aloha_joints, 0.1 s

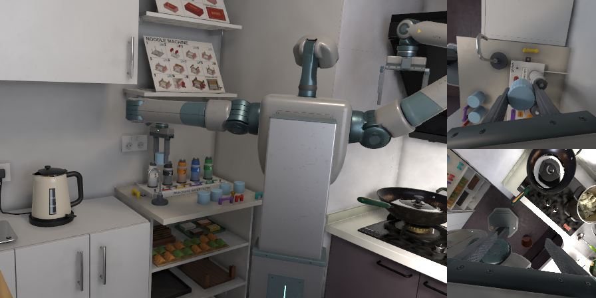R joints 32 130 25 133 -22 101 -126, 176 -329 569, 0 0 -100, -13 -99 0, 128. L joints 53 88 -57 89 -91 86 156, 453 693 182, 0 -1 -100, 42 91 -1, 59. Torso joints 823. Base. Camera -1409 -33 651, 96 21 -19, 23 -97 6
[0.917, 1.530, -0.986, 1.549, -1.583, 1.502, 2.717, 0.46, 0.558, 2.269, 0.433, 2.318, -0.382, 1.756, -2.192, 1.00, 0.823, 0.000, 0.000, 0.000]

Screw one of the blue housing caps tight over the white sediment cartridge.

[1.072, 1.459, -1.095, 1.349, -1.620, 1.541, 2.848, 0.35, 0.559, 2.268, 0.433, 2.317, -0.382, 1.758, -2.192, 1.00, 0.823, 0.000, 0.000, 0.000]
